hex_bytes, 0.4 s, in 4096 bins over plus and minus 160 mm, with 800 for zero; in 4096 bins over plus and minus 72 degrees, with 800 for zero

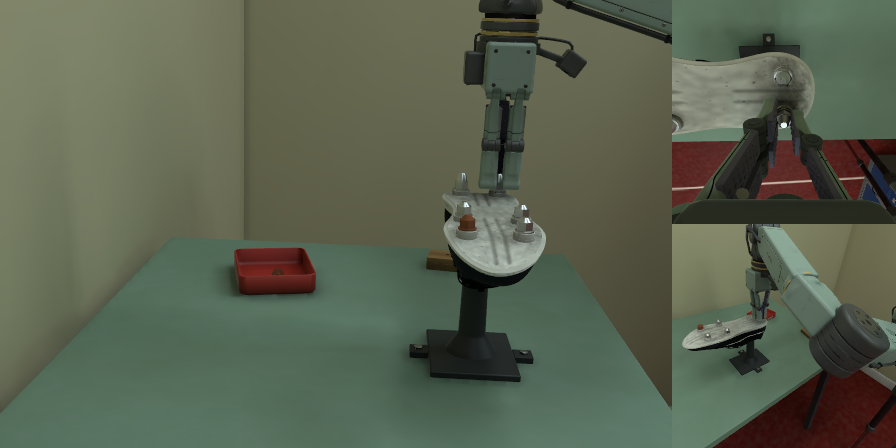R 193 181 962, 0 100 0, 9 0 100, 13. Base. Camera 399, 1 25 97, 100 -3 0

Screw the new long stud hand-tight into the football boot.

8008008008017FD827C4E800800800
